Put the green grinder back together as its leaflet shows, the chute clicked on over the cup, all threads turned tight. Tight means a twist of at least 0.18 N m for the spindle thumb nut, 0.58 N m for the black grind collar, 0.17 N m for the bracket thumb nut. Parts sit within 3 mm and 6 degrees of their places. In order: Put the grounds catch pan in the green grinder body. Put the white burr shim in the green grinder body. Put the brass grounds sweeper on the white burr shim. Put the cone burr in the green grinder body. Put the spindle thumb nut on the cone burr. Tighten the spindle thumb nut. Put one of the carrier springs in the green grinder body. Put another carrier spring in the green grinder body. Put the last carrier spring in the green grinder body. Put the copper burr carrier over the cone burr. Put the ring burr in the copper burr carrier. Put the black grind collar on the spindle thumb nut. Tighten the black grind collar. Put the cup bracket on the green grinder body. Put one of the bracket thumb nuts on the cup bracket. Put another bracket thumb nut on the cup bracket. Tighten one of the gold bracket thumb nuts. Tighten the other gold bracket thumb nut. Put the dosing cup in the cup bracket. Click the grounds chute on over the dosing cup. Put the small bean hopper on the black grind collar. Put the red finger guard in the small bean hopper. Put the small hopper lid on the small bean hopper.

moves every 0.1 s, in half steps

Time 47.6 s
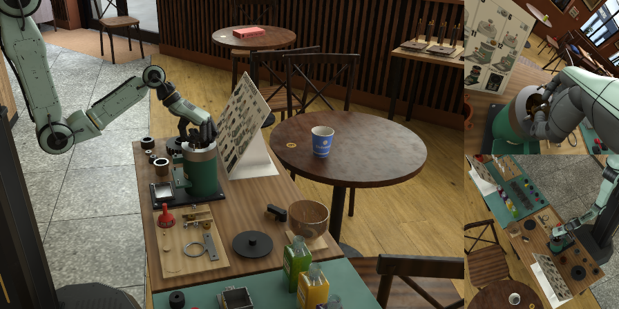C529 R466675580504600494596495473016t522532629i523581631m508553590r487548580e362651551

R500490500
R500472500
R500464500
R500470500
R500480500
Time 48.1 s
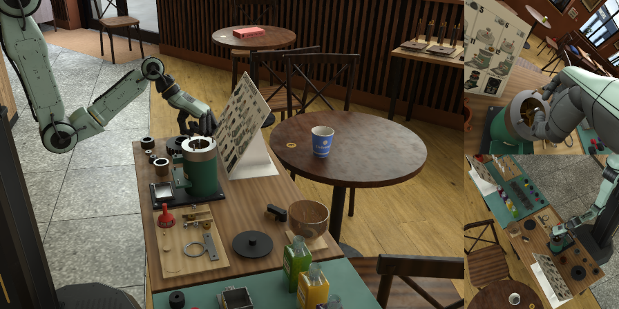C529 R466669580504600494596495473016t522532628i523581631m508553590r487548580e364651552

hold
R500498500
hold
hold
R499492513502498501500t500496500i500503500
R496486526506494502500t500493500i499507500
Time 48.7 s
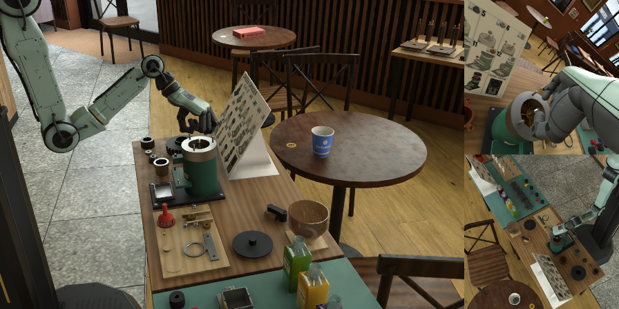C529 R466667582504600496597495475019t522530628i523583631m508553590r487548580e365651553

R495482539509488504500t500492501i499508500
R492482544512486503500t500494500
R494488536508488501500
R495494522506494502500
R498498510504498502500
